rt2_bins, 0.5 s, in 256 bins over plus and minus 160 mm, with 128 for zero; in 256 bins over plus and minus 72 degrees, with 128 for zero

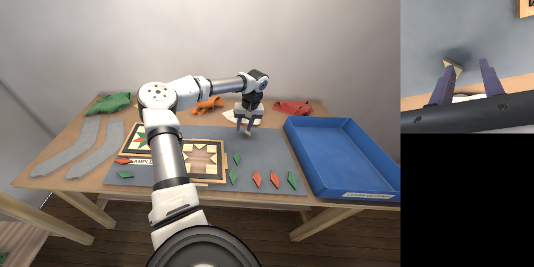R 777 -166 66, -1 0 -100, 2 100 0, 37. Base. Camera 251 4 546, 71 4 -71, 5 -100 0

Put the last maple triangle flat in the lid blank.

0 139 109 120 128 128 127 169 128 128 128
